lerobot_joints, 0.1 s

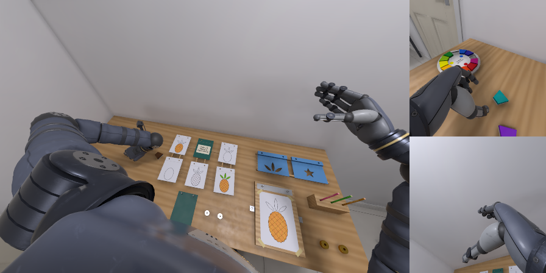R joints 27 25 -7 120 -103 51 -121, 512 -70 505, -4 100 -4, 99 5 15, 96, tips 15 -12 123, 21 106 124, 4 106 125, -13 107 122, -28 104 102. L joints 26 75 -73 100 41 -97 -147, 269 589 72, 22 58 -78, 94 -35 0, 38, tips 15 -10 124, 15 -83 126, 6 -43 74, -10 -40 66, -21 -39 60. Torso joints 776. Base. Camera 115 39 721, 53 32 -79, 51 -86 0
{"right_j1.pos": 27.2, "right_j2.pos": 25.0, "right_j3.pos": -7.5, "right_j4.pos": 120.4, "right_j5.pos": -103.2, "right_j6.pos": 51.2, "right_j7.pos": -120.8, "right_grip.pos": 100, "right_thumb_x.pos": 14.9, "right_thumb_y.pos": -12.0, "right_thumb_z.pos": 123.1, "right_index_x.pos": 21.1, "right_index_y.pos": 105.6, "right_index_z.pos": 124.2, "right_middle_x.pos": 3.9, "right_middle_y.pos": 106.3, "right_middle_z.pos": 125.3, "right_ring_x.pos": -12.5, "right_ring_y.pos": 106.7, "right_ring_z.pos": 121.6, "right_little_x.pos": -28.1, "right_little_y.pos": 104.4, "right_little_z.pos": 102.2, "left_j1.pos": 25.6, "left_j2.pos": 75.2, "left_j3.pos": -73.1, "left_j4.pos": 100.5, "left_j5.pos": 41.1, "left_j6.pos": -96.6, "left_j7.pos": -147.1, "left_grip.pos": 39, "left_thumb_x.pos": 15.0, "left_thumb_y.pos": -10.3, "left_thumb_z.pos": 124.4, "left_index_x.pos": 15.4, "left_index_y.pos": -82.9, "left_index_z.pos": 125.7, "left_middle_x.pos": 6.2, "left_middle_y.pos": -43.3, "left_middle_z.pos": 73.8, "left_ring_x.pos": -9.8, "left_ring_y.pos": -40.4, "left_ring_z.pos": 65.8, "left_little_x.pos": -21.5, "left_little_y.pos": -39.1, "left_little_z.pos": 59.9, "t1.pos": 775.8, "forward.pos": 0.0, "left.pos": 0.0, "turn_left.pos": 0.0}

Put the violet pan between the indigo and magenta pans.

{"right_j1.pos": 27.2, "right_j2.pos": 24.9, "right_j3.pos": -7.5, "right_j4.pos": 120.4, "right_j5.pos": -103.2, "right_j6.pos": 51.2, "right_j7.pos": -120.8, "right_grip.pos": 100, "right_thumb_x.pos": 14.9, "right_thumb_y.pos": -12.0, "right_thumb_z.pos": 123.1, "right_index_x.pos": 21.1, "right_index_y.pos": 105.6, "right_index_z.pos": 124.3, "right_middle_x.pos": 3.9, "right_middle_y.pos": 106.3, "right_middle_z.pos": 125.3, "right_ring_x.pos": -12.6, "right_ring_y.pos": 106.7, "right_ring_z.pos": 121.6, "right_little_x.pos": -28.1, "right_little_y.pos": 104.3, "right_little_z.pos": 102.2, "left_j1.pos": 27.6, "left_j2.pos": 72.2, "left_j3.pos": -75.5, "left_j4.pos": 97.2, "left_j5.pos": 28.1, "left_j6.pos": -90.2, "left_j7.pos": -158.5, "left_grip.pos": 39, "left_thumb_x.pos": 15.0, "left_thumb_y.pos": -10.0, "left_thumb_z.pos": 124.4, "left_index_x.pos": 15.3, "left_index_y.pos": -83.0, "left_index_z.pos": 125.6, "left_middle_x.pos": 6.2, "left_middle_y.pos": -43.6, "left_middle_z.pos": 73.2, "left_ring_x.pos": -9.9, "left_ring_y.pos": -40.5, "left_ring_z.pos": 65.6, "left_little_x.pos": -21.3, "left_little_y.pos": -39.0, "left_little_z.pos": 60.0, "t1.pos": 775.8, "forward.pos": 0.0, "left.pos": 0.0, "turn_left.pos": 0.0}
